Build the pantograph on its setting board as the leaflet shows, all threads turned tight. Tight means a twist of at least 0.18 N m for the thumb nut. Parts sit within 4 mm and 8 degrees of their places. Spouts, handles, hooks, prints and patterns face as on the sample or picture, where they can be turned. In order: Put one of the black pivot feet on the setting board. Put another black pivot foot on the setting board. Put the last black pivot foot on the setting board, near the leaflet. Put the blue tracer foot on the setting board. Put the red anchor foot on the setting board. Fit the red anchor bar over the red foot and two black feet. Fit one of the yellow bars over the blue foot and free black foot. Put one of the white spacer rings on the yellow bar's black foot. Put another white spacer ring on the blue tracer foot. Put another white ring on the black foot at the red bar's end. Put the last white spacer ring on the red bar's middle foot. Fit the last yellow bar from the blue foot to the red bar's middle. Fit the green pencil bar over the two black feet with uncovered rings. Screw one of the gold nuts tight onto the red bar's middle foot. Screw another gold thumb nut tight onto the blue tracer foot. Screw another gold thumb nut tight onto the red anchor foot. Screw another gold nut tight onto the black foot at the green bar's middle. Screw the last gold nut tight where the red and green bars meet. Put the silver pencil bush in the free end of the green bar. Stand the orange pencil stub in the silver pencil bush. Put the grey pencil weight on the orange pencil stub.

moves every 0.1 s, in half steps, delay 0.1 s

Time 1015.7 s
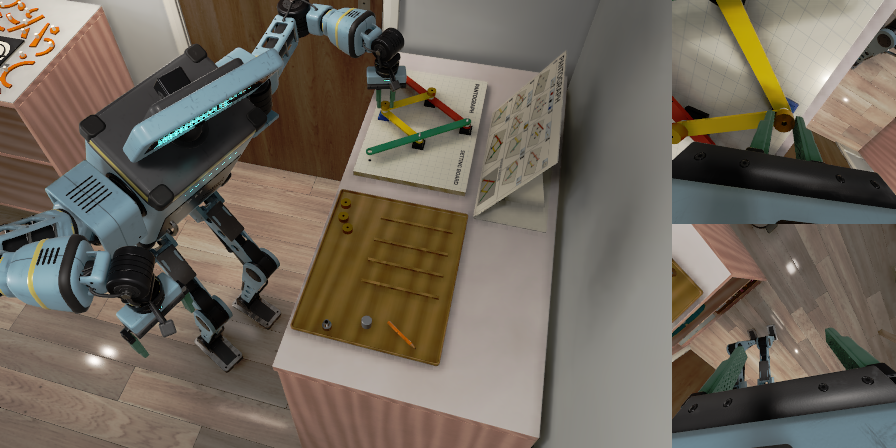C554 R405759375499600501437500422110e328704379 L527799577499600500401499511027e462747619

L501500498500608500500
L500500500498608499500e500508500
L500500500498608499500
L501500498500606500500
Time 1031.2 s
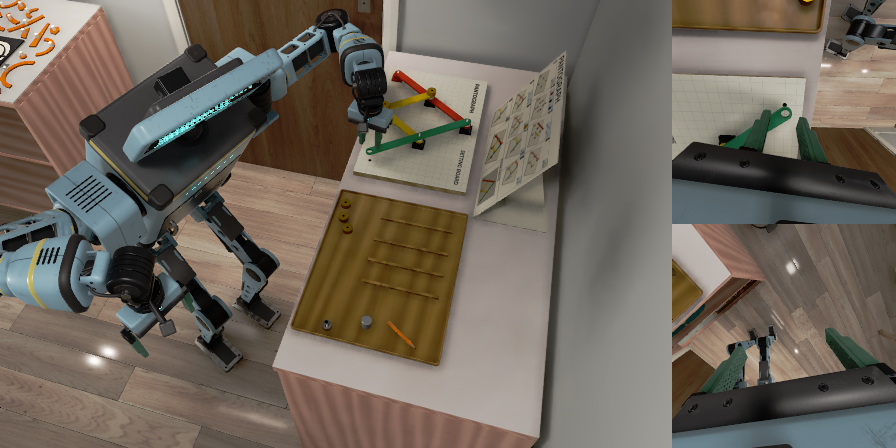C554 R405759375499600501437500422110e328703379 L512792528499600501410499544037e491749603

L470500404500462500500
L470500404498464499500e564502410
L471500403497464501500
L473502403499462502500
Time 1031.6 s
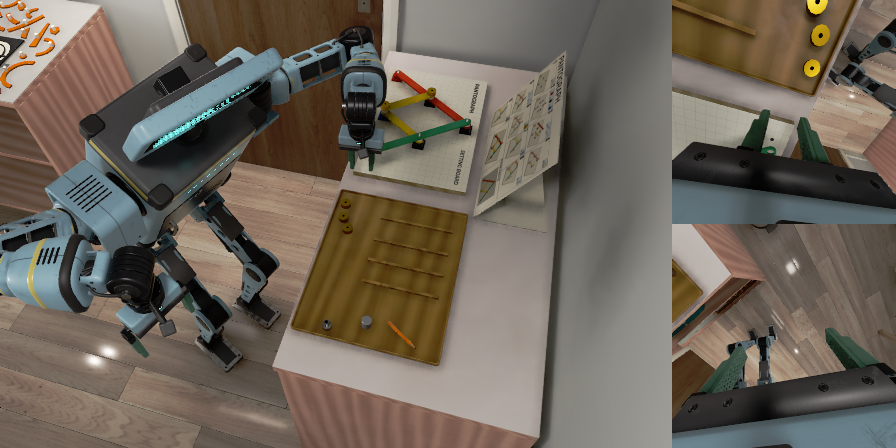C554 R405759375499600500437500422110e328703379 L506792507500600501402500518040e507751584

L470508404500462500500
L470514404498464499500e535504396
L473522410498464499500e525504401
L475534417500464500500
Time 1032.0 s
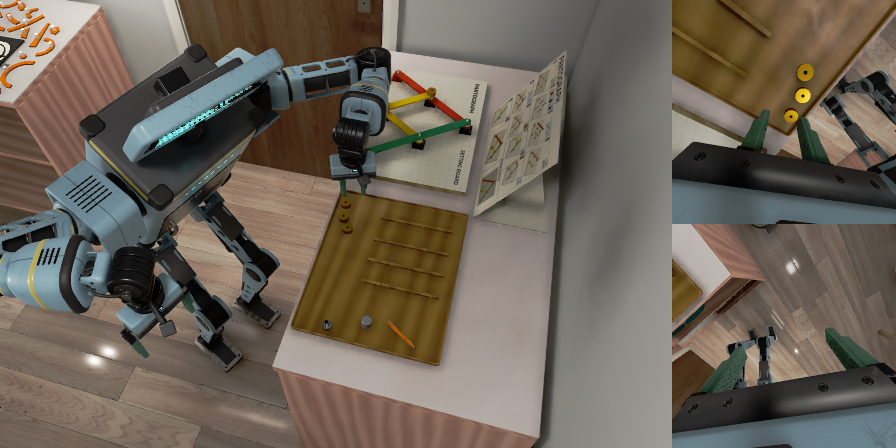C554 R405759375499600501437500422110e328703379 L500795486499600501401500490040e517752562

L479548429500466500500
L486550455498474499500
L494538481498484499500
L499522497498492499500
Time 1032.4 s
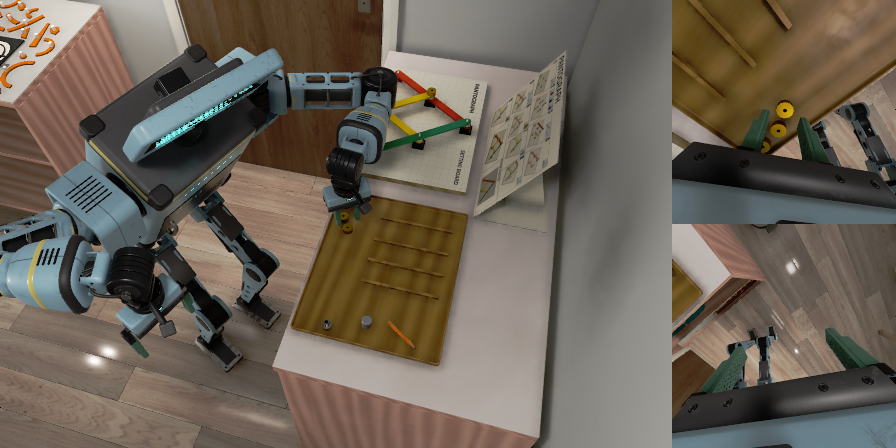C554 R405759375499600501437500422110e328703379 L496804473500600501405500468040e519756545

L500510500500496500500
L500504500500498500500
hold
hold
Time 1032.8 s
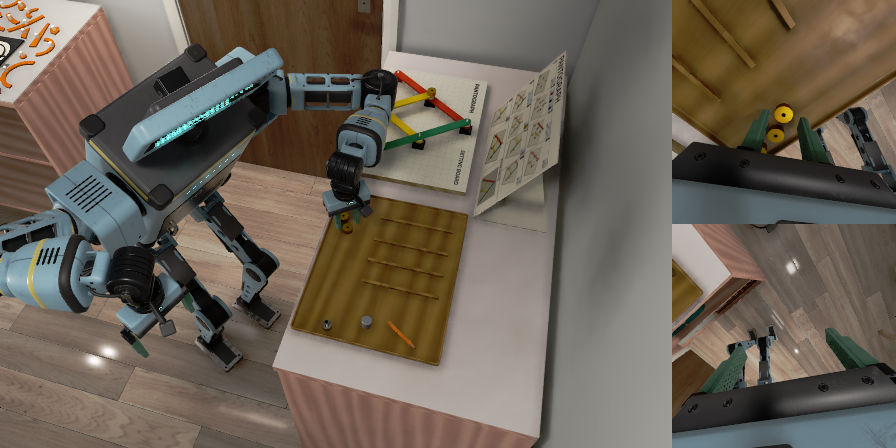C554 R405759375499600501437500422110e328703379 L496807472500600501406500465040e519758545

hold
hold
L502520501
L501538503
L499532502
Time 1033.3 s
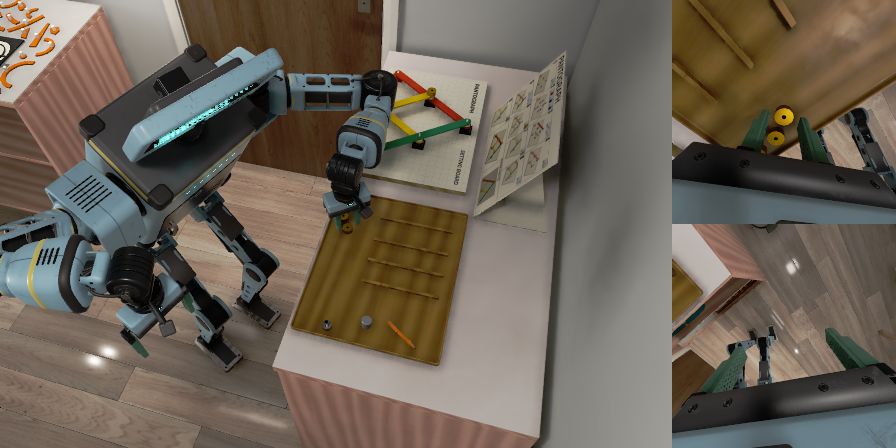C554 R405759375499600501437500422110e328703379 L496810473500600501406500466040e519759545

L500518500
hold
hold
L500500500500500500483
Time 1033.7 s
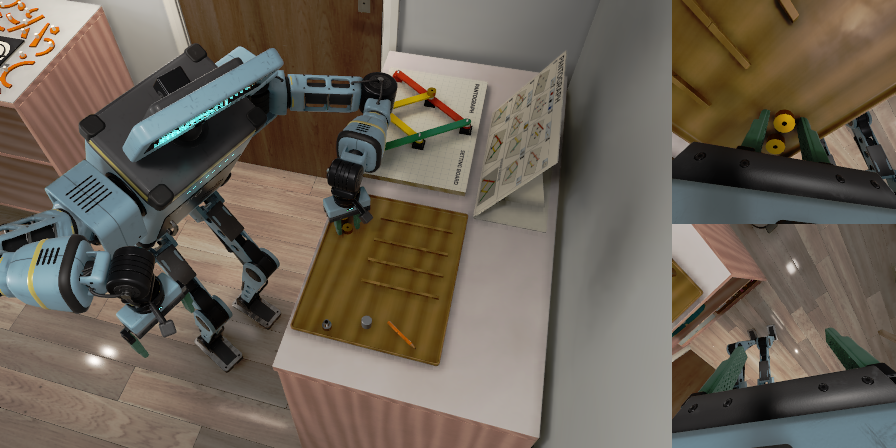C554 R405759375499600501437500422110e328703379 L496813473500600501406500466040e519761546

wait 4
L500500500500500500495
hold
hold
L500472500500498500504
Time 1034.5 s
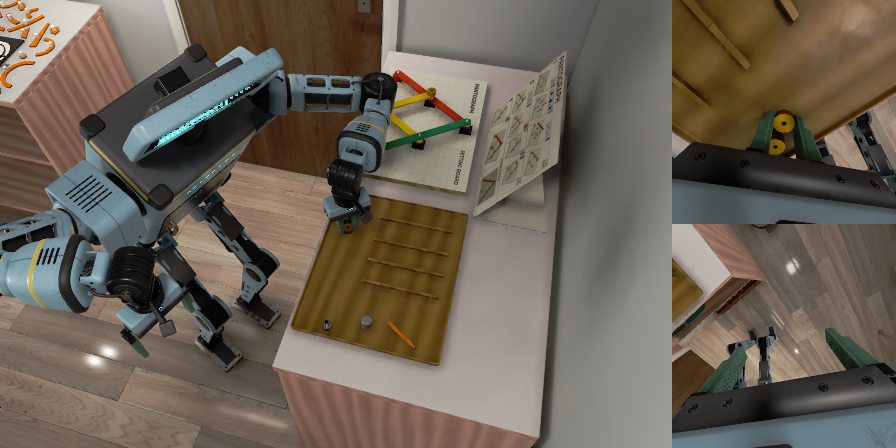C554 R405759375499600501437500422110e328703379 L496813473500600501406500466027e519761546

L501442504500494500500
L507424522500482500500e501458520
L514420545500470500500
L521434567500464500500
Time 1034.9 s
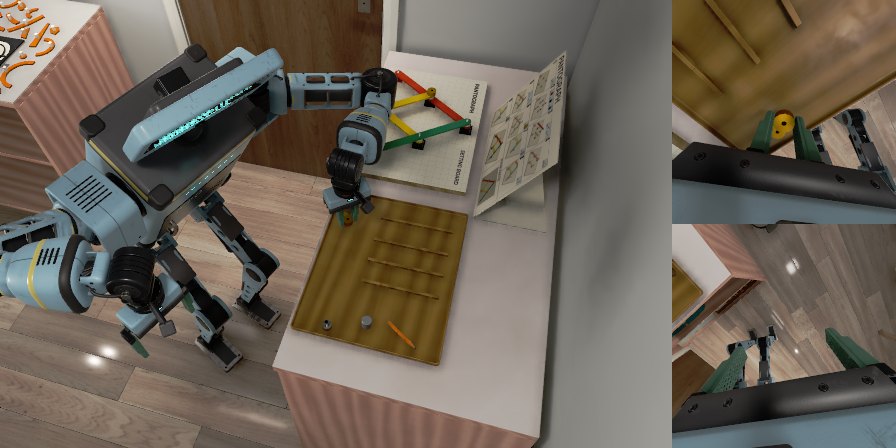C554 R405759375499600501437500422110e328703379 L497803475500600501409500459027e519756547

L525456585500462500500
L528474595502462501500
L531484598502462501500
L530494600500462500500
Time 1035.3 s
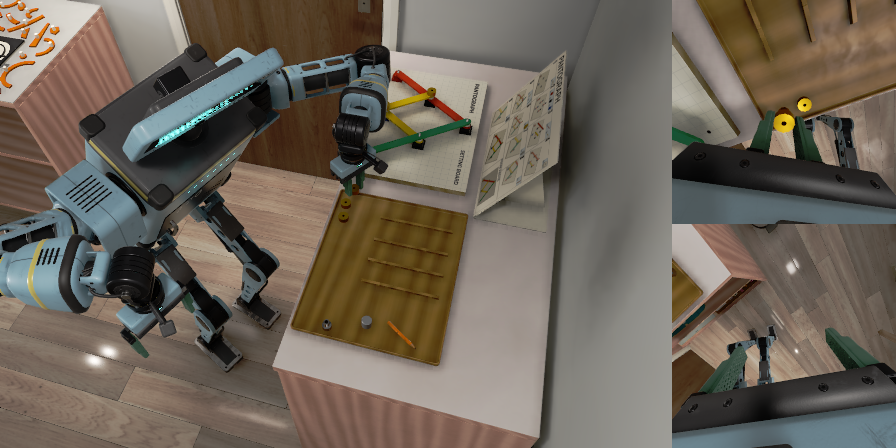C554 R405759375499600501437500422110e328703379 L502792492500600501424500436027e516751566

L530498600500462500500
L531500598500464500500
L529500597502464501500
L530500600502462501500
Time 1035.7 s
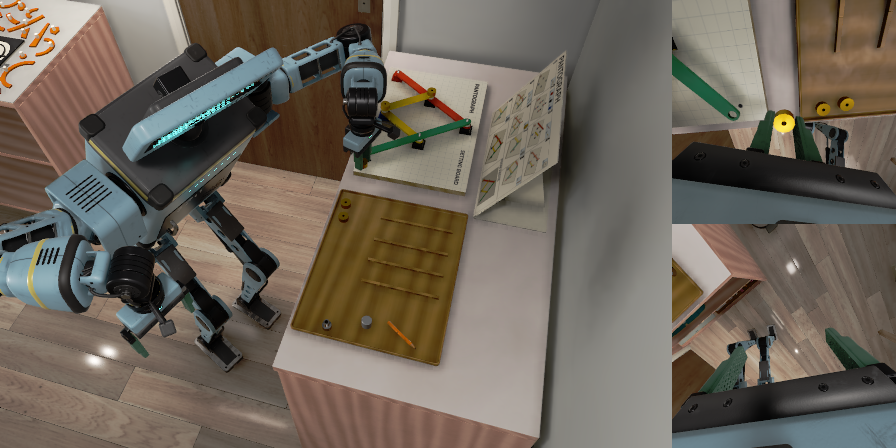C554 R405759375500600501437500422110e328703379 L508791514499600500445500417027e504750589

L531500598500462500500
L531498598500462500500e425496567
L530498600500464500500e427502555
L530500600500464500500
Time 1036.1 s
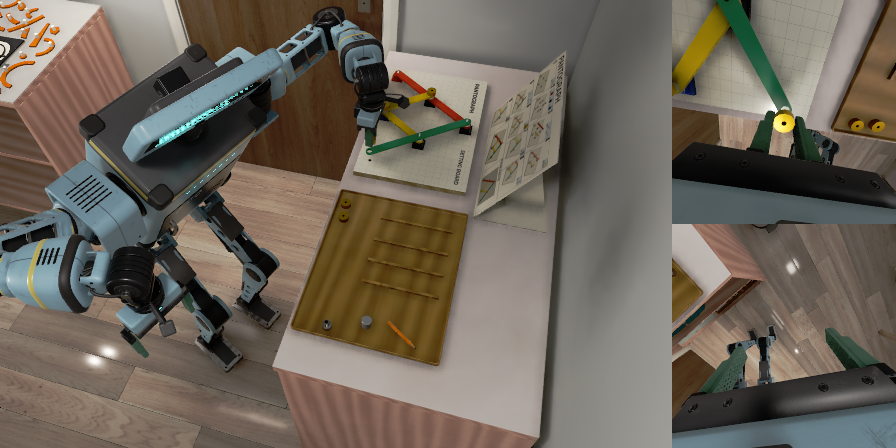C554 R405759375499600501437500422110e328704379 L515791536499600500471500404027e487749606

L530500600501462498500
L530500600503462499500
L531498598502462501500
L531500598500462500500e455498518
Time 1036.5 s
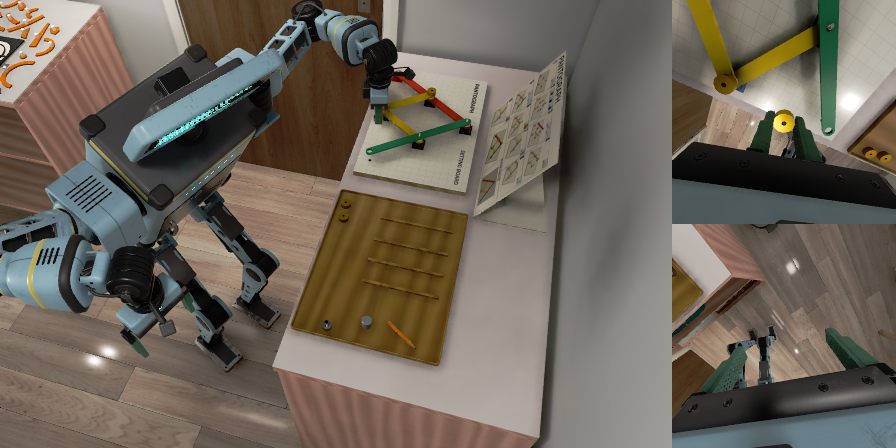C554 R405759375500600501437500422110e328703379 L521791558499600500499500400027e472748615

L530500600500464500500e460504516
L529500602501464498500e469500510
L532498601503462499500e476498508
L531500598502462501500e488498504
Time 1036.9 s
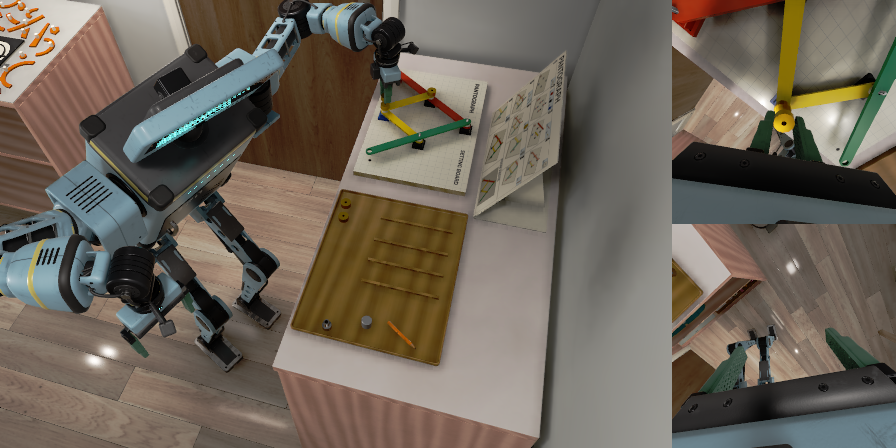C554 R405759375499600501437500422110e328704379 L528791580499600499527500404027e463748619

L531500598500462500500e490496503
L531504598501462498500e493498502
L529508597501464498500e504502499
L530516596502464501500e512498496
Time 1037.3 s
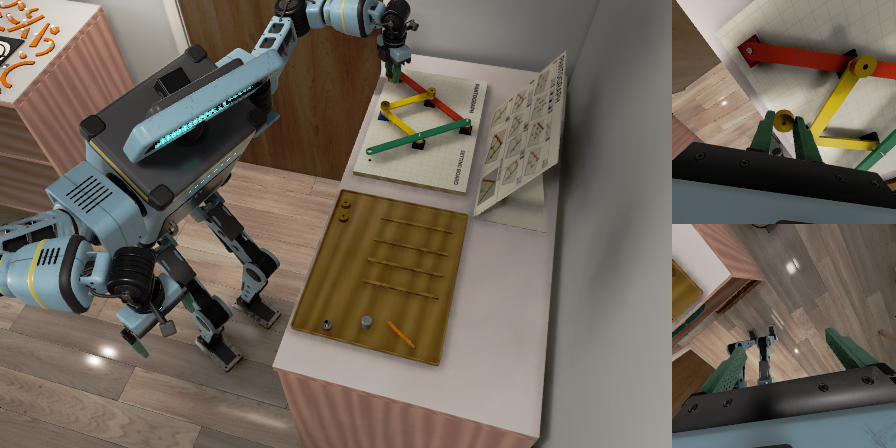C554 R405759375499600501437500422110e328704379 L534792601499600499554500416027e460747619

L530524589502464501500e519502494
L522530563503472499500
L514530537501480498500
L505524515500490500500
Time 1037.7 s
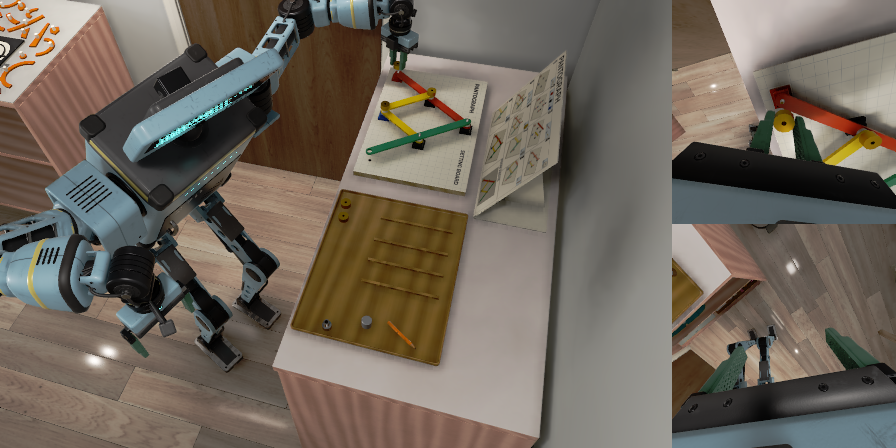C554 R405759375500600501437500422110e328703379 L540796620499600500573500432027e463748619

L503512503500496500500
hold
hold
hold
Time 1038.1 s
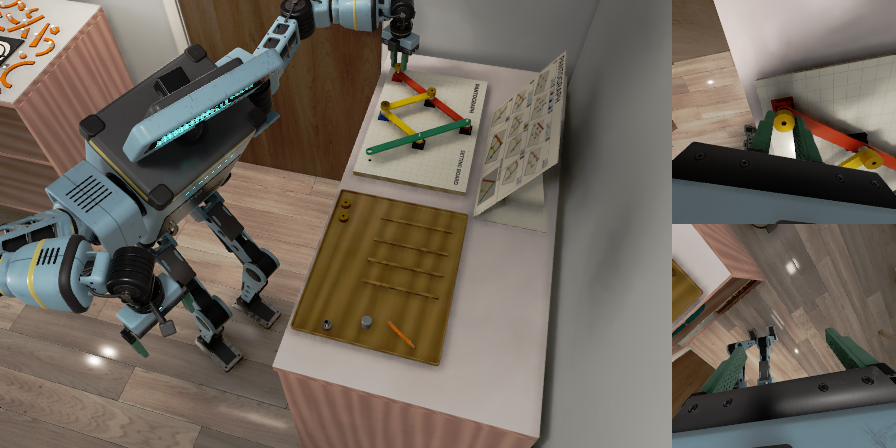C554 R405759375499600501437500422110e328703379 L540800622499600500577500436027e464748618

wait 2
L498502499
L498506499
L498510499
L500514500
hold
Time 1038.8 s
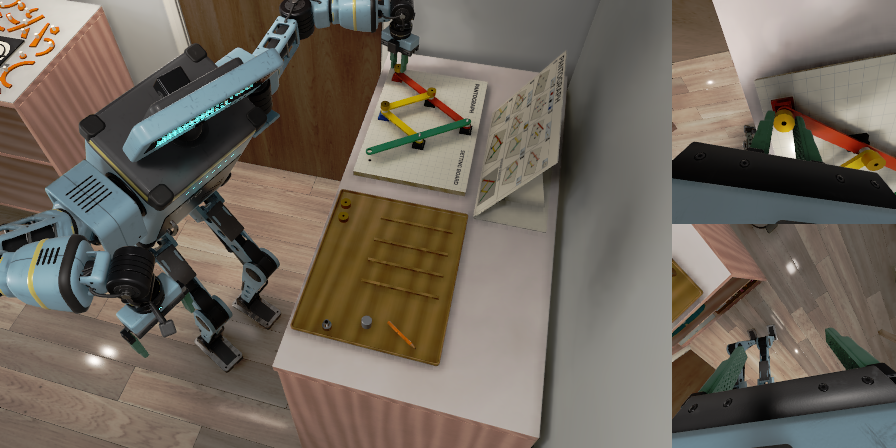C554 R405759375499600501437500422110e328703379 L540801622499600500577500436027e464748618

L500502500
hold
hold
L500500500500542500506
L500500500500584500500e500502500
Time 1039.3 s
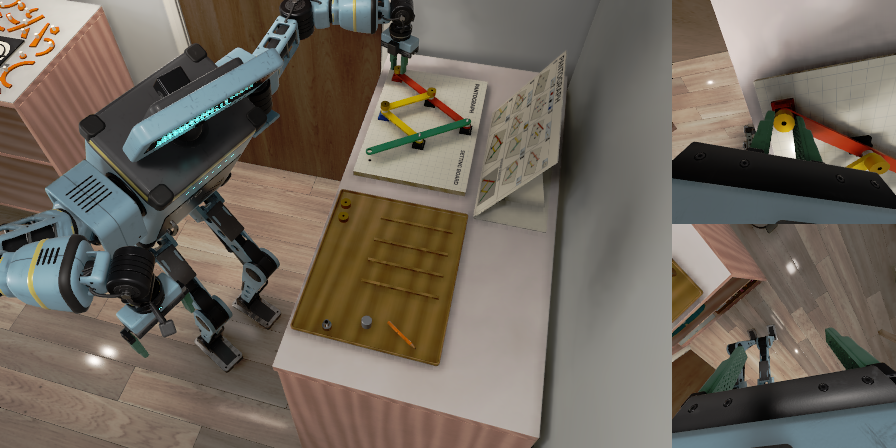C554 R405759375499600501437500422110e328703379 L540802622499600500577500436027e464748618

L500500500500598500500
L500500500500600500500e500504500
L500500500500602500500
L500500500500602500500
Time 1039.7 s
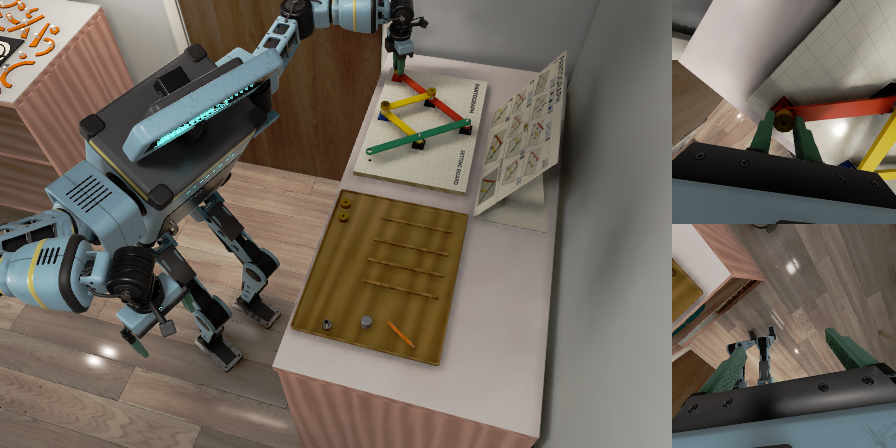C554 R405759375499600501437500422110e328703379 L540802622499600500519500402027e464749618

L500500500500602500500e500500500
L500500500500600500500
L500500500500600500500e500504500
L500500500500602500500
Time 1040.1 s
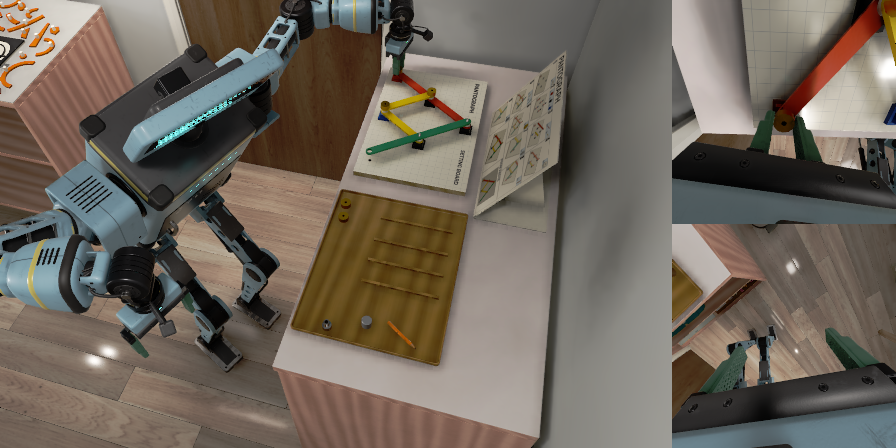C554 R405759375499600501437500422110e328704379 L540802622499600500445500416027e464748618

L500500500500602500500e500502500
L500500500500602500500
L500500500500602500500e502504501
L500500500500600500500
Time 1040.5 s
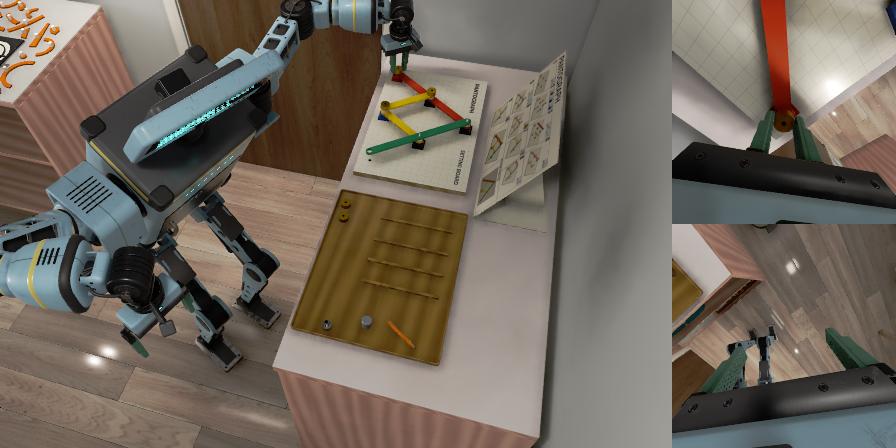C554 R405759375499600501437500422110e328704379 L540802622499600500403499478027e464748618

L500500500500602500500e500502500
L498500499500602500500
L500500500500602500500e500504500
L500500500500600500500
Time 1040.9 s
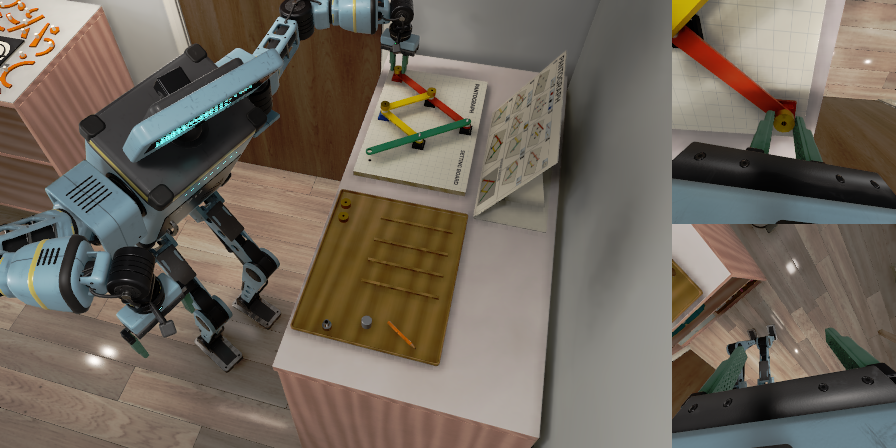C554 R405759375499600501437500422110e328704379 L540802622500600500414500551027e463749619

L500500500500602500500
L498500499500594500500e502502501
L498500499500558500500
L500500500500520500500
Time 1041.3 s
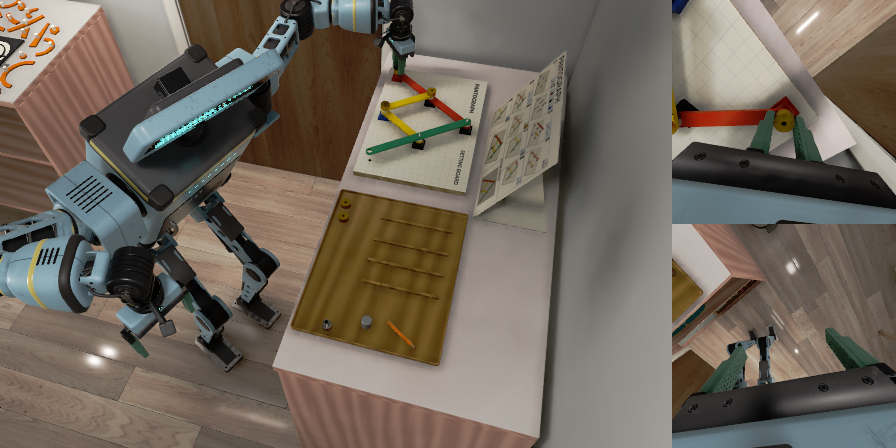C554 R405759375499600501437500422110e328704379 L540803622500600500471500596027e463749619

hold
hold
L498500499500498500510
L498500499500486500508
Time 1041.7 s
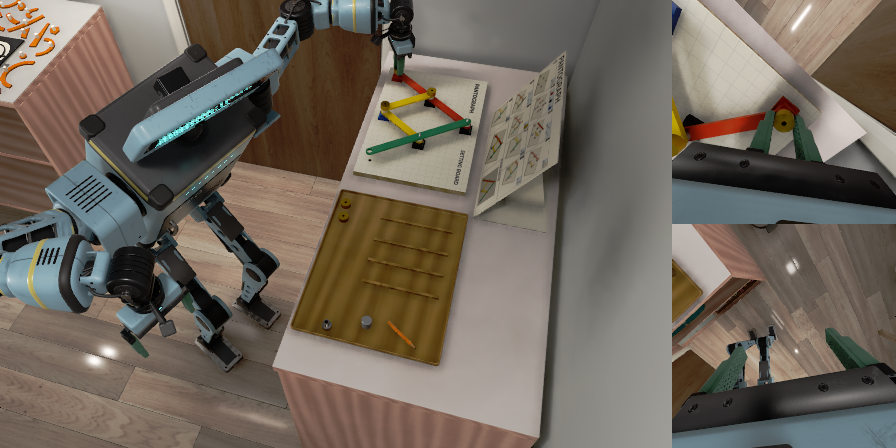C554 R405759375499600501437500422110e328703379 L540803622500600500480500598027e463749619

L500500500500450500500
L500500500500414500500e500502500
L501500498500396500500
L500500500500394500500e500502500
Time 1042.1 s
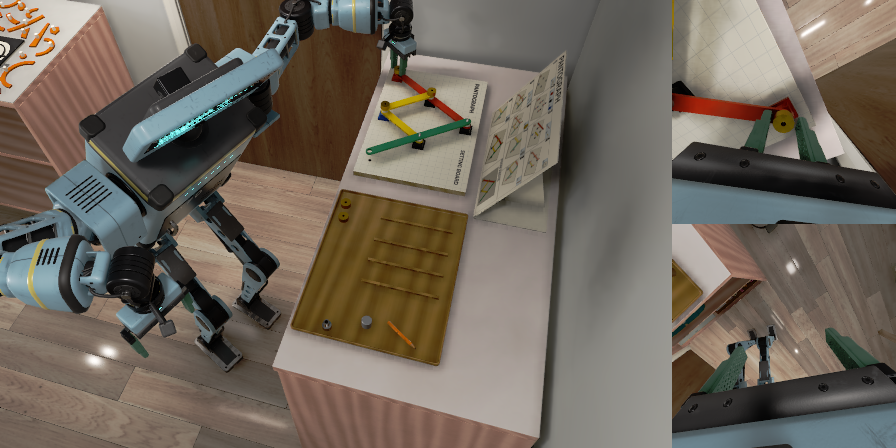C554 R405759375499600501437500422110e328703379 L540803622499600500439500579035e463749619

L500500500500394500500
L500500500498392499500
L500500500498392499500e500500500
L500500500500394500500
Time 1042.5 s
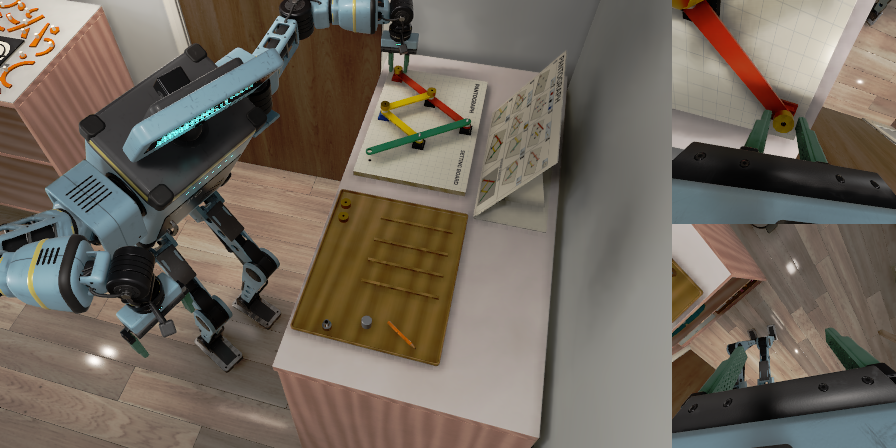C554 R405759375499600501437500422110e328703379 L540803622499600500401499510035e463748619

L500500500500394500500e500502500
L500500500500394500500
L500500500500394500500e502504501
L500500500500394500500
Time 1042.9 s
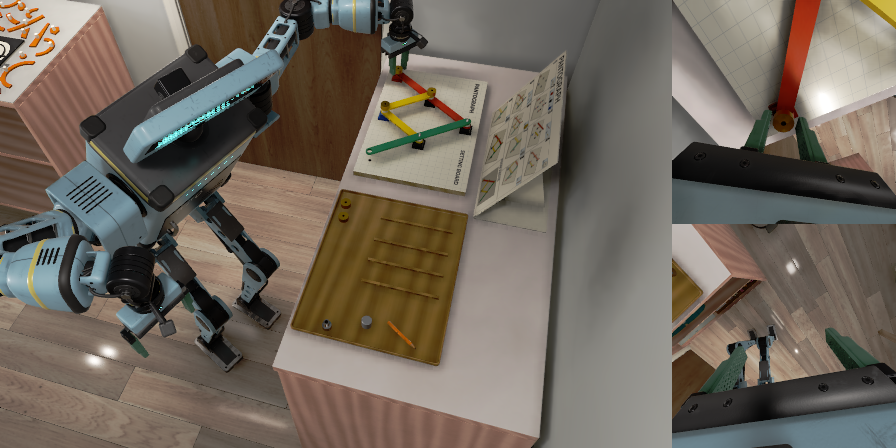C554 R405759375499600501437500422110e328704379 L540803622499600500423499436035e463749619

L503500499500392500500
L500500500500392500500e500502500
L500500500500392500500
L499500502500392500500
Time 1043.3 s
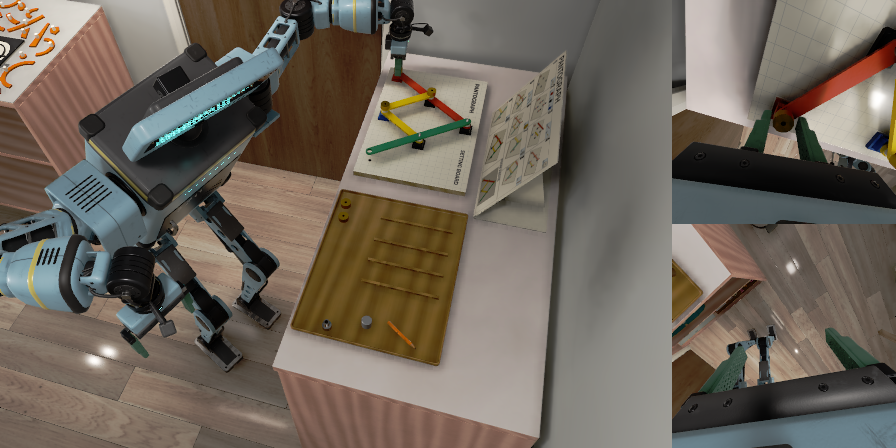C554 R405759375499600501437500422110e328703379 L540803622499600500493500400035e464749619

L500500500500392500500e500500500
L500500500500392500500
L500500500500394500500e500502500
L500500500500394500500
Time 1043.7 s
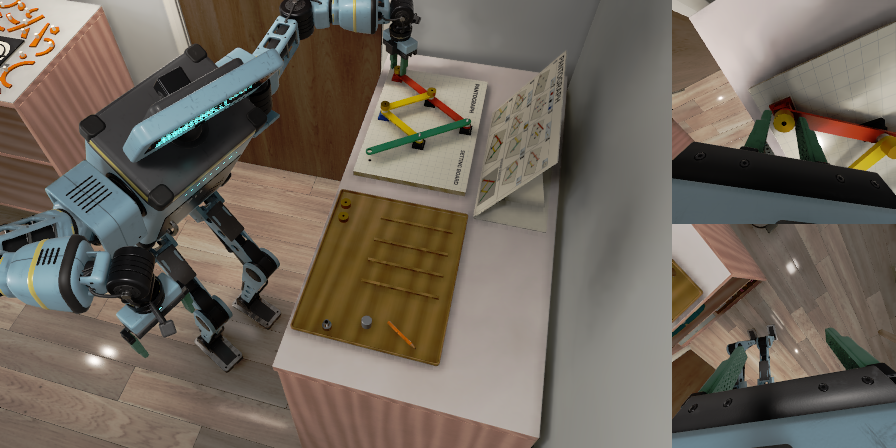C554 R405759375499600501437500422110e328704379 L540803622499600500567501426035e464748618

L500500500500394500500e500500500
L500500500500392500500
L500500500500392500500e500500500
L500500500500392500500
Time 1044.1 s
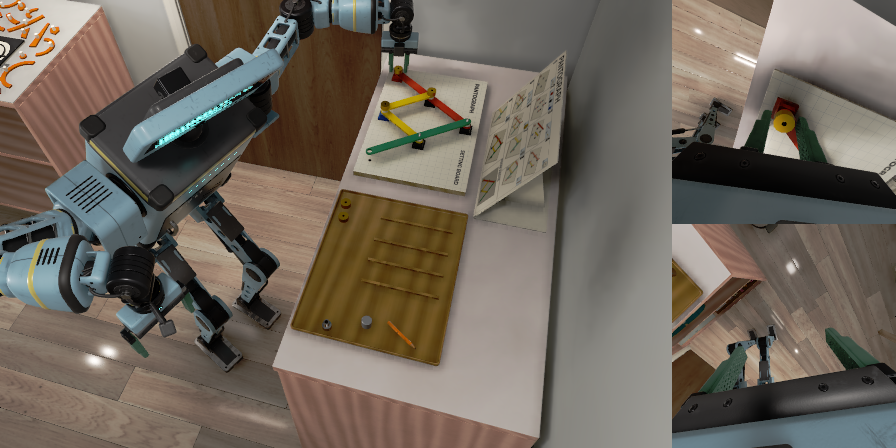C554 R405759375499600501437500422110e328704379 L540803622499600500600501498035e464748618

L500500500500394500500e500502500
L500500500500394500500
L500500500500392500500e500500500
L500500500500400500489
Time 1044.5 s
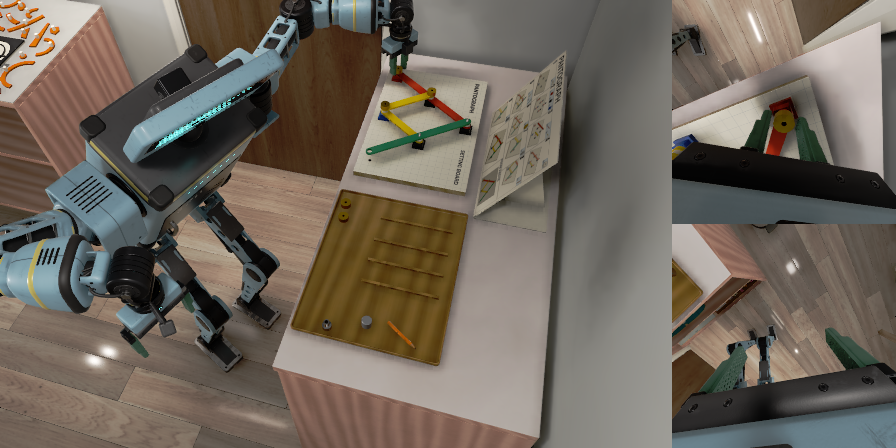C554 R405759375499600501437500422110e328704379 L540803622499600500571500570035e464748618

L500500500500428500500
L500500500500468500500
L500500500500530500500e502508501
L500500500500582500495
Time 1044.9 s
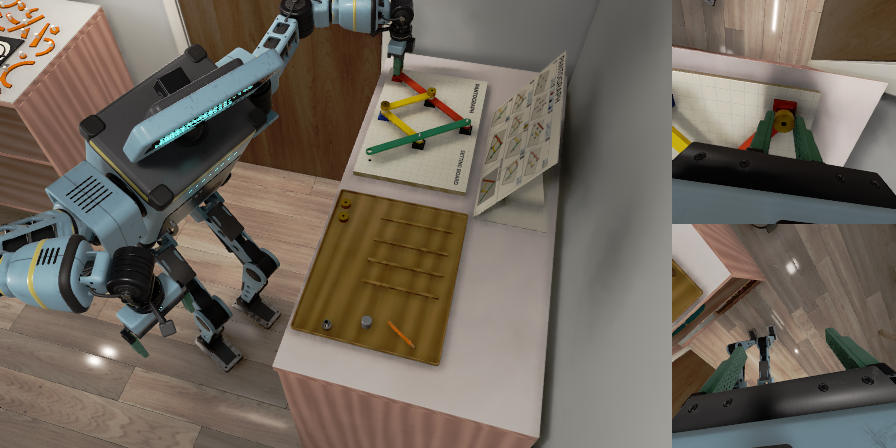C554 R405759375499600501437500422110e328704379 L540803622499600500539500592027e464747618

L500500500500604500500
L500500500500610500500e500502500
L500500500500610500500
L500500500500608500500e500504500
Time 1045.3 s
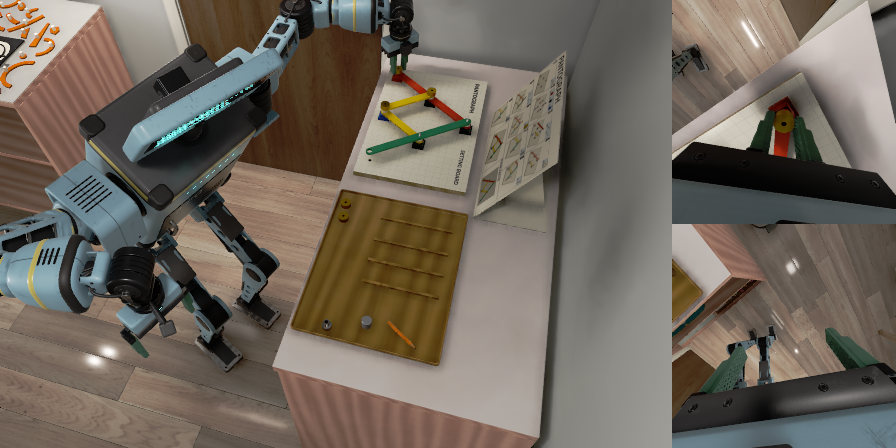C554 R405759375499600501437500422110e328703379 L540803622499600500592501538027e464748619

L500500500500608500500
L500500500500610500500e500502500
L498500499500610500500
L498500499500608500500e502506501
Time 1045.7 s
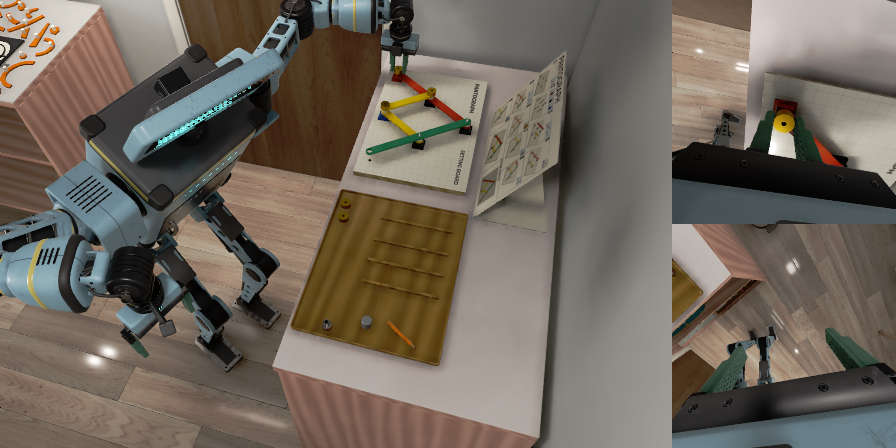C554 R405759375499600501437500422110e328704379 L540803622499600500591500459027e464748618

L498500499500610500500
L500500500500608500500
L500500500500610500500e498500499
L500500500500610500500
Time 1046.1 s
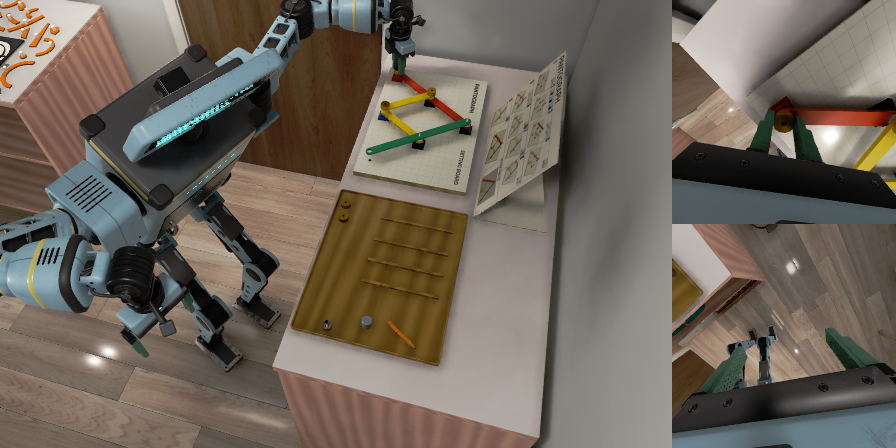C554 R405759375499600501437500422110e328703379 L540803622499600500532500405027e463748619

L498500499500610500500e502506501
L498500499500610500500
L500500500500608500500
L500500500500610500500e498500499
